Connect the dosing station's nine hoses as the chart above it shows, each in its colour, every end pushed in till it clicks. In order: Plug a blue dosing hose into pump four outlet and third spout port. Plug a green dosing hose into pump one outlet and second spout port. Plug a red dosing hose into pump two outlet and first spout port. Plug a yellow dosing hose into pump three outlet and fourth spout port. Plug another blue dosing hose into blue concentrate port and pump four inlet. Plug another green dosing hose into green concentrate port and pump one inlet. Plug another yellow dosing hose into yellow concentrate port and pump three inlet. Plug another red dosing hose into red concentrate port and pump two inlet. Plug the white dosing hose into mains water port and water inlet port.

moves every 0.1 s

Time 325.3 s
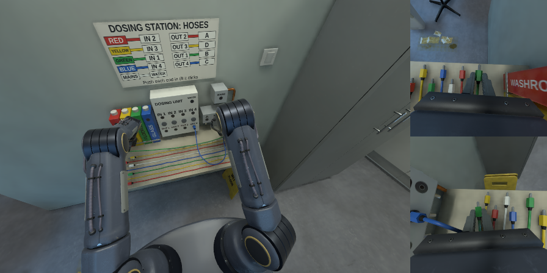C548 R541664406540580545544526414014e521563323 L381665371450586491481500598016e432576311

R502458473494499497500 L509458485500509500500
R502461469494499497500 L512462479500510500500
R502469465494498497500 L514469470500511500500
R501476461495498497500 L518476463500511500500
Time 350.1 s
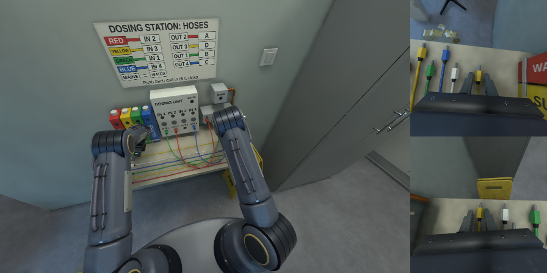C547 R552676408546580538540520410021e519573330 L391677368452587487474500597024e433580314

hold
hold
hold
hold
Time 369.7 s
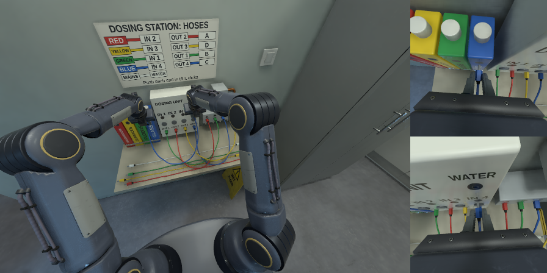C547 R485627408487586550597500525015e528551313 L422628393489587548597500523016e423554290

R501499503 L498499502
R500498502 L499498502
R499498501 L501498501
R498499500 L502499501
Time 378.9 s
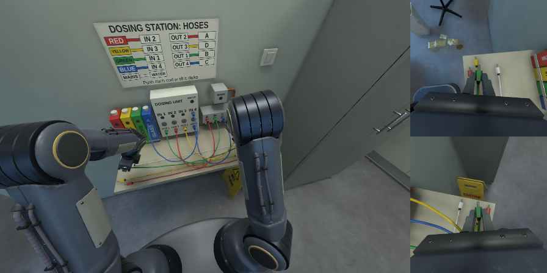C547 R557650373543587526550501414016e524545301 L403650335450587498495499600016e437544280

R486459475500483499500e531473450 L521459484499511500500
R478466477499483500500e531480456 L519464489499512500500
R471473483499485500500e523487467 L514471497500512500500
R461481491500486500500 L507478506500513500500
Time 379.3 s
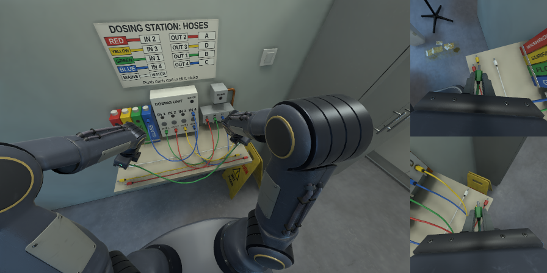C547 R545633364534587536572500431016e536535282 L411633332450587508515500599016e434537264

R453486496500486500500 L502483514500515500500
R449490499500487500500 L498486518500516500500
R448491500500487500500 L497486520501516500500
R447491500500487501500 L497487520501516500500
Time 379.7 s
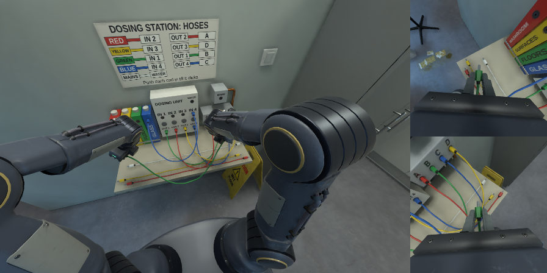C547 R523629363527586542585500447016e534535279 L411627340454586519538500592016e432537261

R446491500500486501500 L497487521501517499500
R446491500500486501500 L497487520500516499500
R446491500500486501500 L497487520500516500500
R446491500500487501500 L498489521501516500500
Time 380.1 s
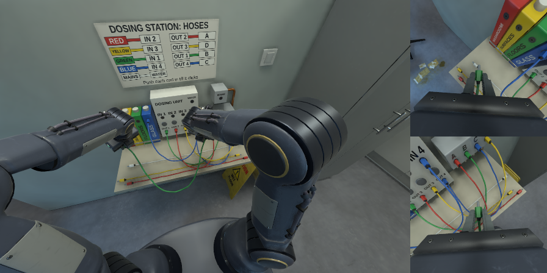C547 R500626364517587547594501465016e528536279 L410621349460587530560499580016e429537260

R446491500500487500500 L499492521501516500500
R448492500500487500500 L500497521501516500500
R447492500500486501500 L501501522500517500500
R448492501500486501500 L502505523500516500500
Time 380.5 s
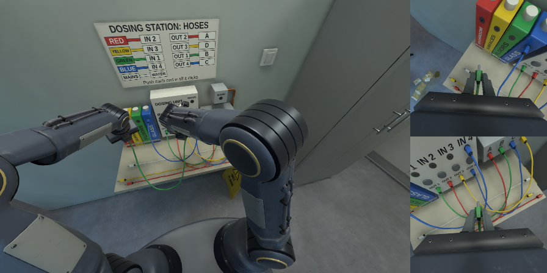C547 R476622365507587549599500485016e520538281 L410621359469587539578499563016e426538263

R448492502501486501500 L502506523501516500500
R452496508501487501500 L502507522501516500500
R457500515500487501500 L503506522501516500500
R463506526500486501500 L503507523500517500500
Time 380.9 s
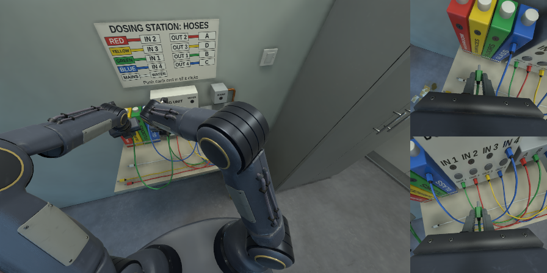C547 R456621370497587549600501505016e511543287 L410624369479586546590499543016e423541269

R470511535500487501500 L503507523500516499500
R474513539500488501500 L502507524500514499500
R478512539501490501500 L500506524501511500500
R484509535501493501500 L498504523501507500500
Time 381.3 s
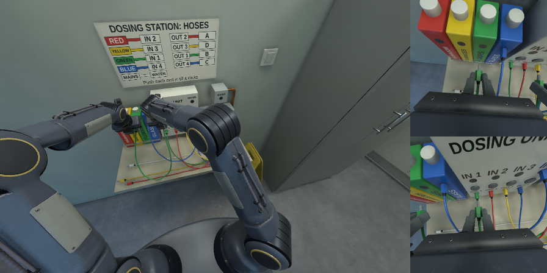C547 R446627384489587548598501520016e505553302 L411627378489587549597498526016e419547277

R490506529501496501500 L498502521500504500500
R495503520501498500500 L498501515
R498502512 L499501508
L500500503
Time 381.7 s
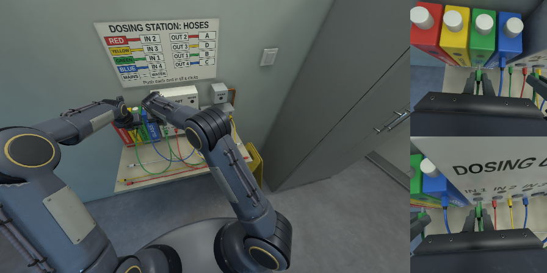C548 R442629394487587548597501524016e502560309 L410629385491587549597498522016e417551282

R501499500
hold
hold
hold
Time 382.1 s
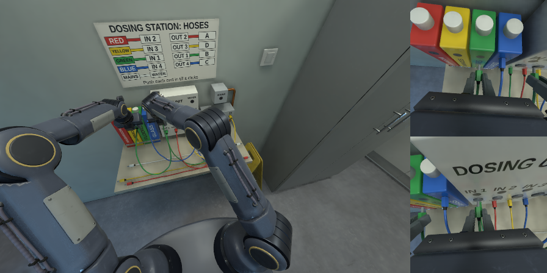C547 R442629394487587548597501524016e502560309 L409629386490587549597498522016e417551283

hold
hold
hold
hold
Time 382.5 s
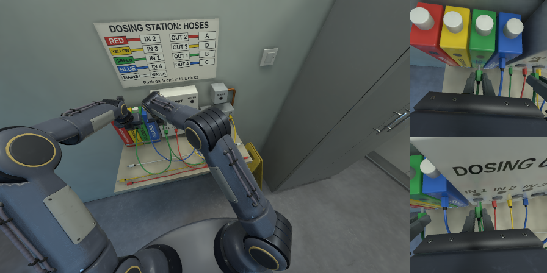C547 R442629394487587548597501524016e502560309 L409629386490587549597498523016e417551283

R501499500 L501499501
R500499501500499501500 L501499503
R500499502 L501499504499500500500
R500499502500499501500 L500499504
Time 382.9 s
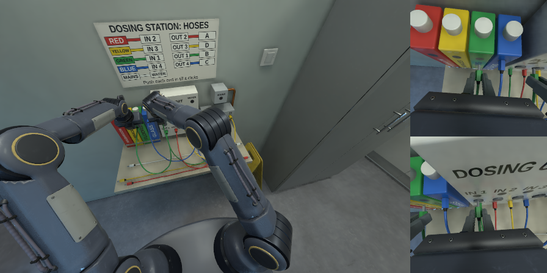C547 R442629395486586548597502524016e502561310 L409629387490587549597498522016e418552284

R499500502 L500499504
R499499503 L500499504
R500499504 L500499504
R500499504 L499499504
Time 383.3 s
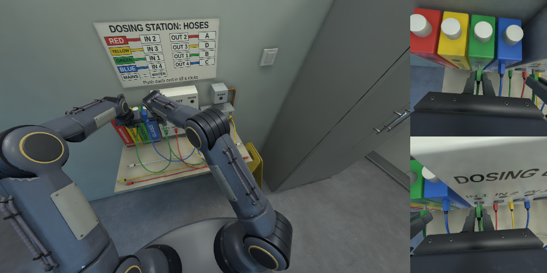C547 R441629397485586548597502525016e502562311 L409629389490587548597498523016e418553286

R501500504 L499499504
R502499503 L499498503
R501498502
R499497501 L502497501
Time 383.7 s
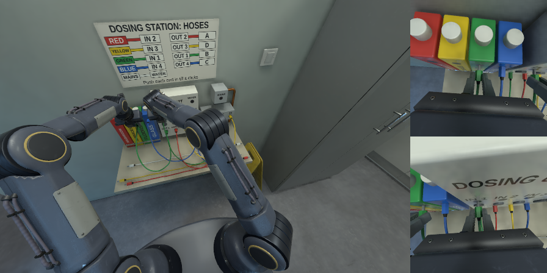C547 R441629398485586548597502525016e502563312 L408629391491587548597498522016e417554287

R498499500 L503498501
R499500500 L502500501
R501501500 L501501501
R501500501 L500500502
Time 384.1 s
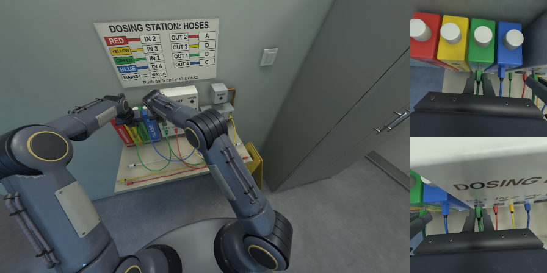C547 R441629399486586548597502525016e501564313 L408629391490587548597498523016e418554288

R501500503 L500500503500501500500
R500499505 L499499504
R500499506 L499499506
R499499506 L499499506
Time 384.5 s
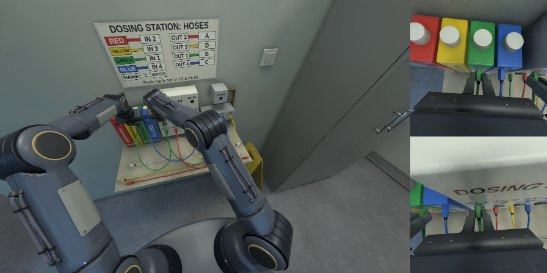C547 R441629401486587548597502525016e501566314 L408629393491587548598498522016e417556290

R499499507 L499499507
R499499508 L499499508
R498499509 L499499509
R499499508 L499499508
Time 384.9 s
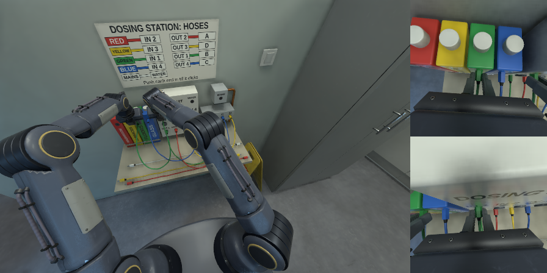C547 R440629403486587547597502525016e500568317 L407629395491588547598498522016e417557292

R499499507
hold
hold
R499499506
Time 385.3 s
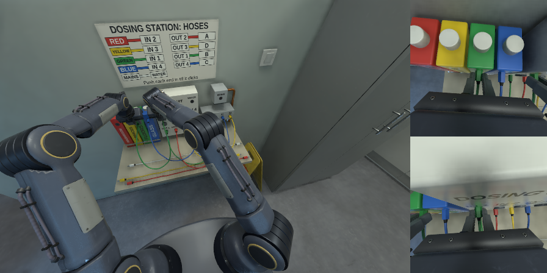C547 R440629403486587547597502525016e499569318 L407629395491588547597498522016e417558293

R499499505502499501515 L499499506502500500514
R500499503502499501511 L500499504502500500511
R500499502501500501512 L500499502502500500512
R501497500 L501498500
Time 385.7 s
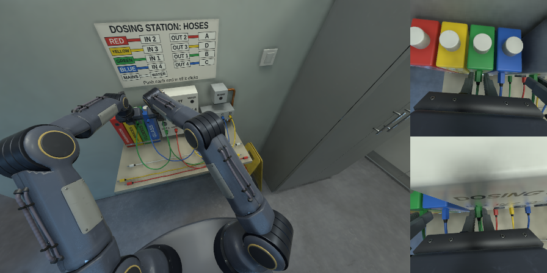C547 R440629402486587547597502525016e500568316 L407628395491587548597498522029e417557291

R502495497 L502496495
R503488491502501500500 L503488488501498501500
R506480484501503500500 L505481483501496501500
R512474476501505500500 L507476476500492500500
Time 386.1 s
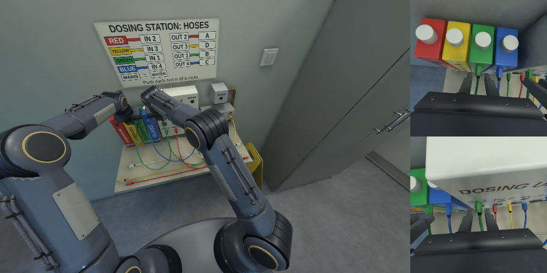C548 R442623397487587548597502522028e501563312 L409623389488587548596498526028e419553286

R519478476500508500500 L506477471499489500497
R529485479500510500500 L504484470500487500500
R539492484500512500496 L502491470500487500500
R547499489499513500500 L500497471499488500500
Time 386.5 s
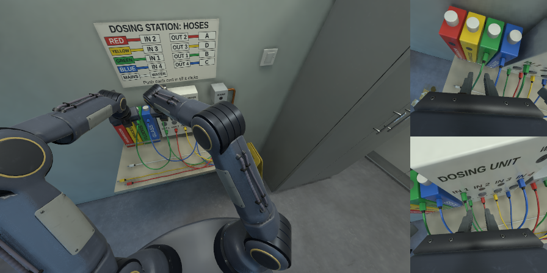C547 R455618389495586550600502507028e507552302 L410618377480587545590498544025e423545276

R553504492499514500493 L499501471499488501494
R555506493500513499500 L498503472500488501500
R555505493500513499500 L498503473500489500496
R555505493500514500500 L498503472499489500500
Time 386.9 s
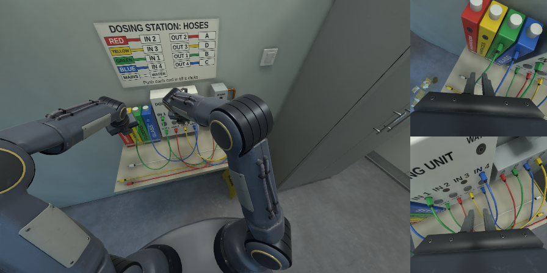C547 R478621386505586550599502487021e516544296 L408619365472587541581498559015e425541268

R555505493500514500496 L498503472499489500497
R556506493499513499500 L498502472500489500500
R555505493499513499500 L498502472500489500500
R554505493500513500500 L499503472500489500500
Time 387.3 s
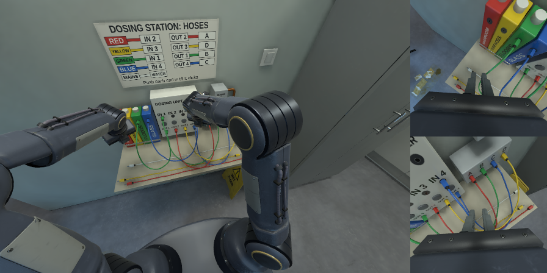C547 R502623384515587547594502467017e524540292 L407620353466587535570499572012e426538261

R555506493500514500495 L498503471500489500496
R554505493500513499500 L498503472499489501500
R555505493500514499500 L498504472499488501494
R555506492500514500500 L498505474500488500500
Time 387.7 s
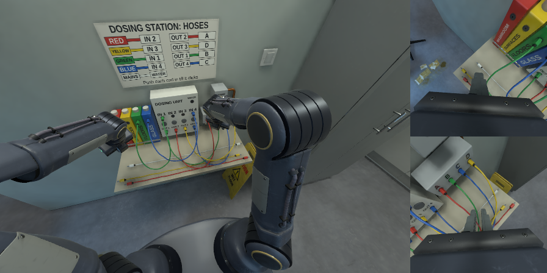C547 R523626381524587544587501451012e531538289 L406622343460587529558499581000e426536255

R555506492499513500497 L497508477500489500508
R555505492499513499500 L495513482500489500500
R554505493500513499500 L494518487499489500511
R554506492500514500500 L493522491499489500500
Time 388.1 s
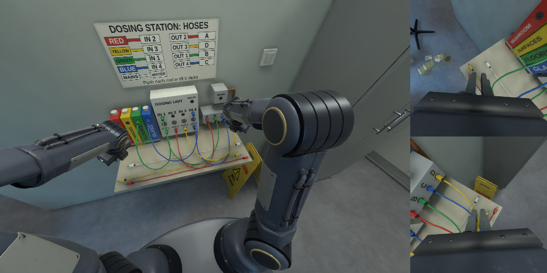C547 R550629378533587537574501433008e537537289 L403629335455587521542500591011e427536255

R554506492500514500500 L492524494500489500505
R551508493500513499500 L492525494500489500500
R547512494500513499492 L491525493500489500504
R537522497500514500500 L492525494500489500500
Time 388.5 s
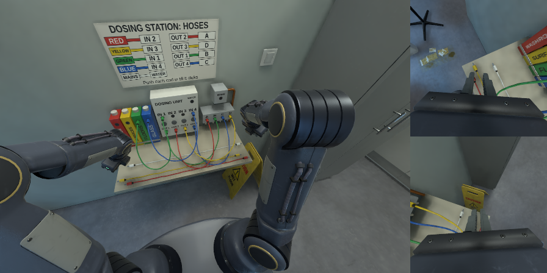C547 R571634375540587529559501419008e541538292 L399640332453587513526500597019e430538264

R525531500500513500500 L492525495500489500504
R514542503500513499500 L491526495500489500500e504509525
R507548505500513499500 L492524496500489500500e503510524
R502550505500513500500 L493523497500489500500e504512525
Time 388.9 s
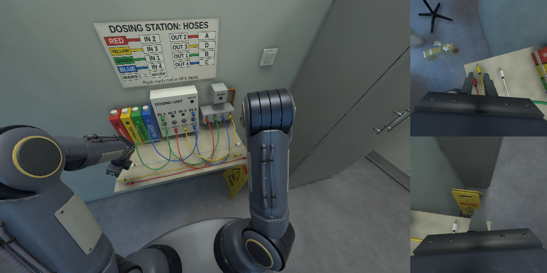C547 R576653377546587520541500409000e533546308 L396651331451587505509500600023e432542274

R499549503501512500500 L493523498500489500500e504513526
R490541500501511500500 L493522499500489501500e503514525
R480532497500510500500 L493521500500489501500e503515525
R470521493500507500500 L493521500500489500500
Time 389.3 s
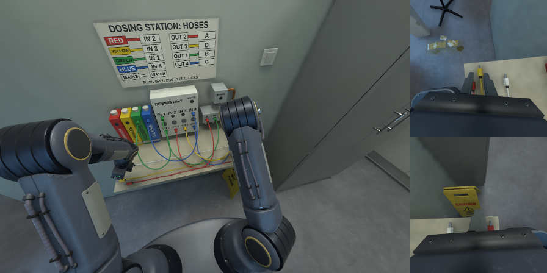C547 R572668377549586514527500404000e523559321 L393660331450587497495500600023e434547285

R464511490500504500524 L493520501501489500500
R466504490 L494518500501490500500
R471501491 L495516500500491500500
R481500494 L496511501500494500500
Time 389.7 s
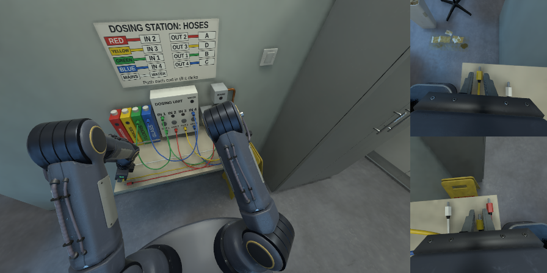C547 R557672373549586512524500403024e512562318 L390669331451587489478500598023e434554294

R489500497 L498506500500497500500
L500502499
R499499499
hold
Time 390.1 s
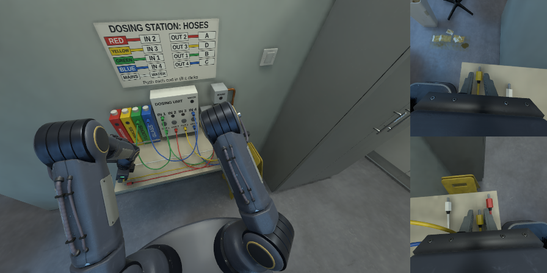C547 R555672373549586512524500403024e510562317 L390670332451587488476500597023e434556295

hold
R499504498500501501500 L500504500500499500500
R497508497 L501508500
R494510497500501500500 L501512500500499500500
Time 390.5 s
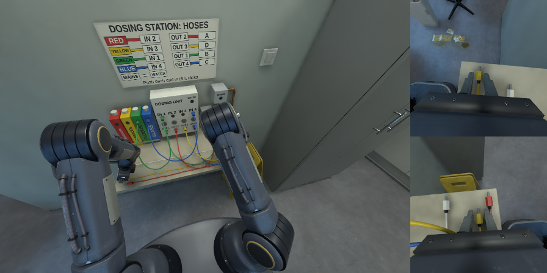C547 R554674372549587511523500403024e510563318 L390673332452587487475500597023e434557297

R492509497 L501513500
R491506498 L500510500
R492502498 L500506500
hold
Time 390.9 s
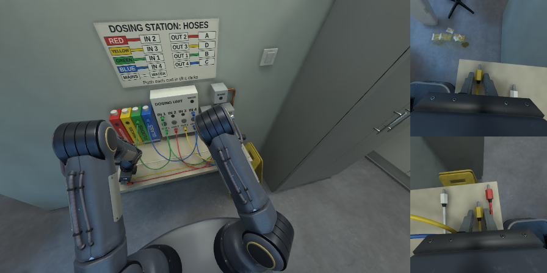C547 R551677371549587511522500403024e507565318 L390677332451587487475500597023e435560300

hold
hold
R500499499500501500476 L501501499500500500477
hold
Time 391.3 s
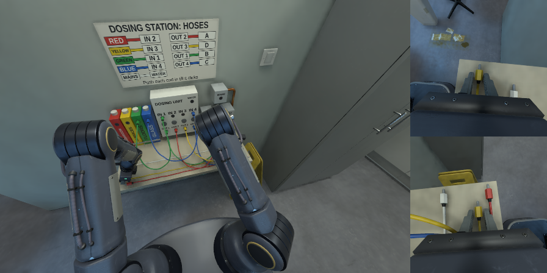C547 R551677371549587511522500402024e507565318 L390677332451586487475500597023e435560300

R500500499
hold
hold
L500501499
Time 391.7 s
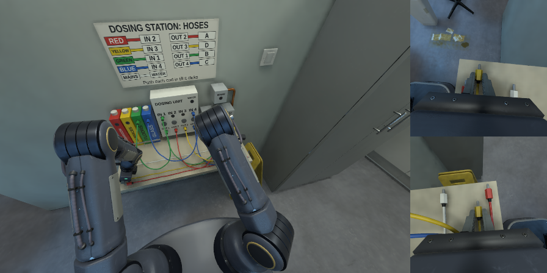C547 R551677371549586511522500402016e507565318 L390677332451586487475500597016e435560300

hold
hold
R500496499 L501497499
R500491498500499500500 L502492498
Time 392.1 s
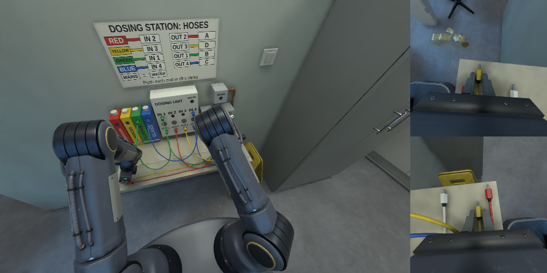C548 R551676371549587511522500402016e507565318 L390676332451586487475500597016e435560300

R499481497501496500500 L503481497500501500500
R499471495501493500500 L504471495
R499462493500489499500 L506461494500502500500
R498455491500485499500 L507455493500503500500
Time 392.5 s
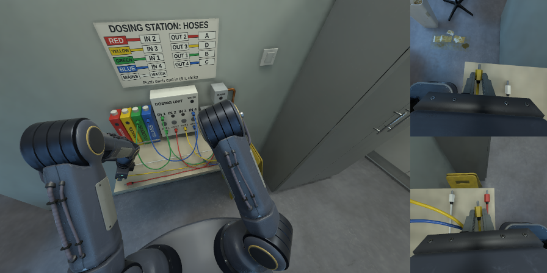C547 R550663369548586518535500406016e509555309 L392663330451587489478500597016e435552291

R496452489500483500500 L509452493500504500500
R493452487500482500500 L512452493500504500500
R489455485500482499500 L517455493500503501500
R484458484500482499500 L519457494500504501500
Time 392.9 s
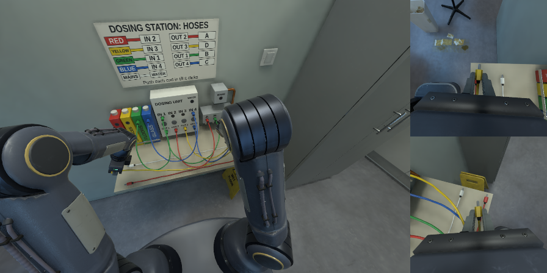C547 R546642364541586530559500419016e520541290 L398643328450586492483499599016e435542275

R479465487499483500500 L516464499499507500500
R474471492499483500500 L511470504499510500500
R470479499500484500500 L503477511500514500500
R466486503501486500500 L497483515500516500500
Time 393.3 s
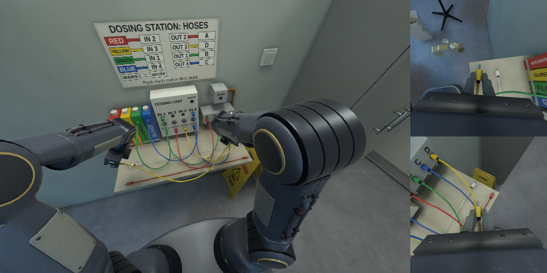C547 R535632362533586538575500434016e530535278 L402631330450586499498500600016e433538265

R464489506500487500500 L494486518500518500500
R463489507500486500500 L494487519500519500500
R465490507500486500500 L494487518501518500500
R464490507500486500500 L494487518501518500500
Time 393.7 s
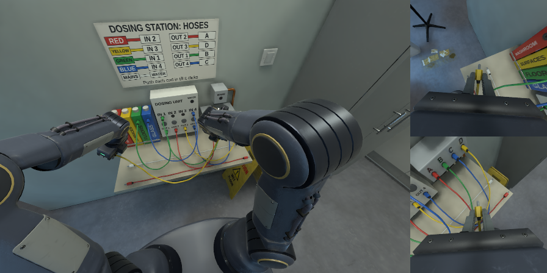C547 R518627365524586545588499453016e529535277 L399625339452586514528500596016e430537262

R464490506500487501500 L494487518500519500500
R464490506500486501500 L494487519500519500500
R463490507500486500500 L495489519501519500500
R463490507500486500500 L497493519501519500500
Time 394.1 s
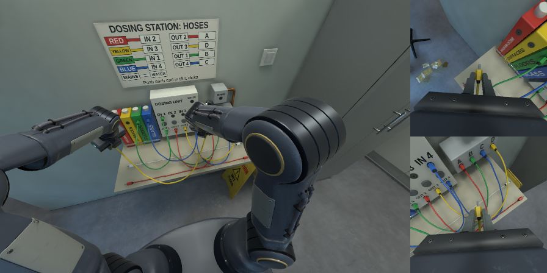C547 R504623368516586548595499470016e528536279 L397621347457587526551500586016e426538260

R464491507500486501500 L498497521500518500500
R466492509500486501500 L500501521500518500500
R470496513501487500500 L502505522500519500500
R472500517501486500500 L502506522501519500500
